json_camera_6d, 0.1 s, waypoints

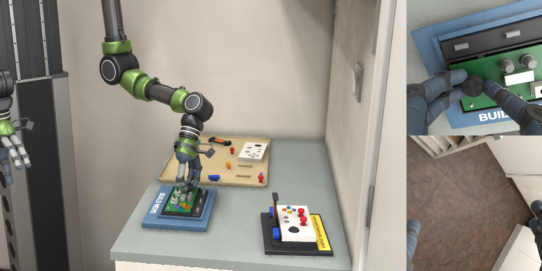R -493 95 1371, 36 92 -16, 52 -34 -78, 126, tips 0 -75 146, 12 74 147, -12 74 147. L -44 148 1574, 2 94 35, -46 32 -83, 18, tips 0 18 145, 12 -17 146, -12 -17 146. Base. Camera 1534, 0 -95 -32
{"right": {"position": [-0.493, 0.095, 1.371], "rotation": [0.772, -0.201, 0.603, 0.521, -0.344, -0.781], "gripper": 0.126, "thumb": [0.000, -0.075, 0.146], "index": [0.012, 0.074, 0.147], "middle": [-0.012, 0.074, 0.147]}, "left": {"position": [-0.044, 0.148, 1.574], "rotation": [0.887, 0.147, -0.438, -0.461, 0.317, -0.829], "gripper": 0.018, "thumb": [0.000, 0.018, 0.145], "index": [0.012, -0.017, 0.146], "middle": [-0.012, -0.017, 0.146]}, "base": [0.000, 0.000, 0.000]}

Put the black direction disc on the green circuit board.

{"right": {"position": [-0.493, 0.095, 1.372], "rotation": [0.772, -0.200, 0.604, 0.521, -0.345, -0.781], "gripper": 0.126, "thumb": [0.000, -0.075, 0.146], "index": [0.012, 0.074, 0.147], "middle": [-0.012, 0.074, 0.147]}, "left": {"position": [-0.045, 0.148, 1.574], "rotation": [0.887, 0.147, -0.437, -0.461, 0.317, -0.829], "gripper": 0.002, "thumb": [0.000, 0.017, 0.145], "index": [0.012, -0.016, 0.146], "middle": [-0.012, -0.016, 0.146]}, "base": [0.001, 0.000, -0.001]}
